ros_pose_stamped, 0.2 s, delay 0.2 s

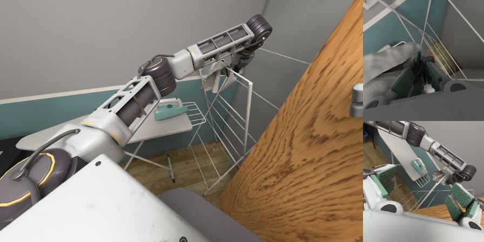R 389 -77 1427, 31 84 -45, 91 -13 39, 112. L 810 181 1238, 44 28 -85, 53 -85 0, 2. Camera 96 45 1494, 61 41 -68, 55 -84 0
right_pose: {position: {x: 0.3894, y: -0.0771, z: 1.4274}, orientation: {x: -0.572, y: -0.630, z: -0.487, w: 0.197}}
right_gripper: {position: 0.1119}
left_pose: {position: {x: 0.8095, y: 0.1813, z: 1.2378}, orientation: {x: -0.925, y: -0.265, z: -0.261, w: 0.077}}
left_gripper: {position: 0.0022}

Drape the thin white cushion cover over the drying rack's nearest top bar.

right_pose: {position: {x: 0.3894, y: -0.0768, z: 1.4275}, orientation: {x: -0.572, y: -0.630, z: -0.487, w: 0.196}}
left_pose: {position: {x: 0.8087, y: 0.1814, z: 1.2378}, orientation: {x: -0.925, y: -0.265, z: -0.261, w: 0.077}}
left_gripper: {position: 0.0000}
